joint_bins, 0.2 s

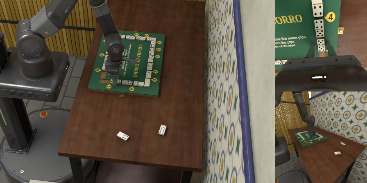R joints -20 50 114 0 16 19, 407 57 30, 0 0 -100, 1 -100 0, 38. Torso joints 480. Base. Camera 659 -1175 1373, -8 66 -75, 99 13 1

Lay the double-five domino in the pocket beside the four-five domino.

128 127 128 128 129 128 89 128 128 128 128
